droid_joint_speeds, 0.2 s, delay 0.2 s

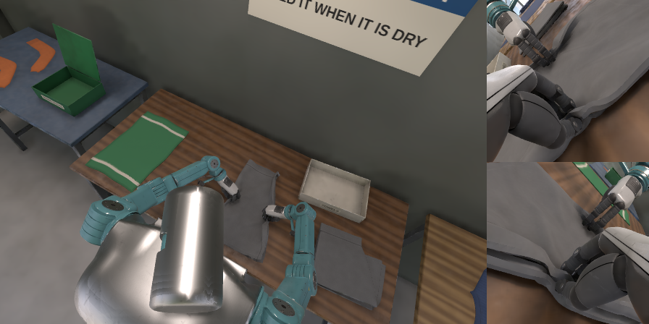R joints 39 14 -33 56 71 -73 -82, 486 -112 19, 0 9 -100, 0 100 9, 0, tips 17 46 121, 22 57 125, 4 54 124. L joints 42 15 -40 54 76 -69 -80, 489 97 20, 0 -9 -100, 0 100 -9, 0, tips 18 -45 121, 23 -58 125, 4 -58 125. Torso joints 408. Base. Camera -54 -141 1166, 54 20 -81, 47 -88 10

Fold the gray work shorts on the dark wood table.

[-0.01, 0.07, 0.01, 0.25, -0.01, -0.10, 0.20, 1.00, 0.000, 0.000, 0.000, 0.000, 0.000, 0.000, 0.000, 0.000, 0.000, 0.02, 0.06, 0.01, 0.20, -0.01, -0.08, 0.17, 1.00, 0.000, 0.000, 0.000, 0.002, 0.005, 0.001, 0.000, 0.000, 0.000, 0.000, 0.000, 0.000, 0.00]
